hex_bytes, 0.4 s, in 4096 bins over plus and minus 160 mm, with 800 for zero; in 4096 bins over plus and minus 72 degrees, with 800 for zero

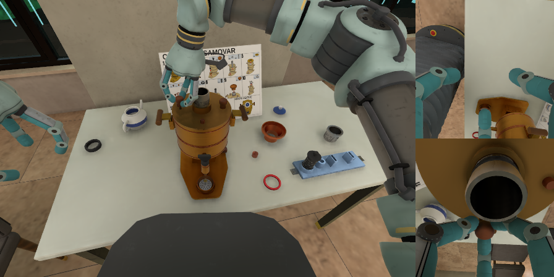R -77 306 428, -25 97 0, -29 -8 -95, 18, tips 0 -17 146, 15 8 146, -15 8 146. L -312 262 204, 0 100 0, -73 0 68, 68, tips 0 42 146, 36 -21 146, -36 -21 147. Base. Camera 571, 0 74 67, 100 0 0

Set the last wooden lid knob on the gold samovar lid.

8197F5869800800800FA1800800800800800800800800800800800800800800800851800800800800800800800800800800800800
